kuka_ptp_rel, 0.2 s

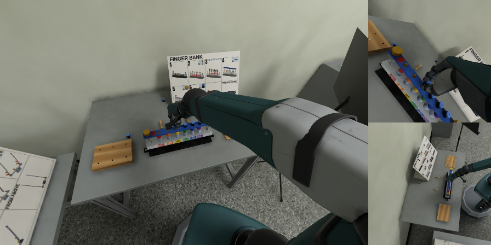R joints -51 0 119 25 0, 352 379 960, 0 0 -100, 63 77 0, 6, tips 15 36 124, 24 55 125, 6 60 125. Torso joints 480. Base. Head 22 50. Camera 11 202 1428, 59 24 -77, 38 -93 0

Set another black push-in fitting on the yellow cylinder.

PTP_REL {A1 0.09, A2 0.49, A3 0.35, A4 -0.85, A5 -0.07}
GRIP(0.0)
SET_thumb({thumb_x -0.9, thumb_y -0.6, thumb_z 0.4})
SET_index({index_x -0.5, index_y 1.3, index_z 0.7})
